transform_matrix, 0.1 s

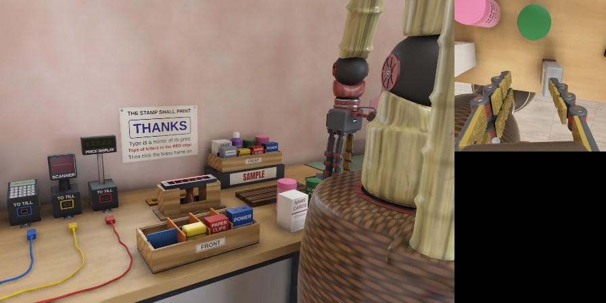R 261 -271 922, 1 0 -100, -16 -99 0, 53. Camera -69 573 1179, 64 -74 -22, -75 -66 1
matrix: 0.988 -0.156 0.014 0.261 -0.156 -0.988 0.003 -0.271 0.013 -0.005 -1.000 0.922; gripper: 0.053

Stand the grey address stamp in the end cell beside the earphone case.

matrix: 0.967 -0.255 0.003 0.249 -0.255 -0.967 -0.010 -0.304 0.005 0.009 -1.000 0.920
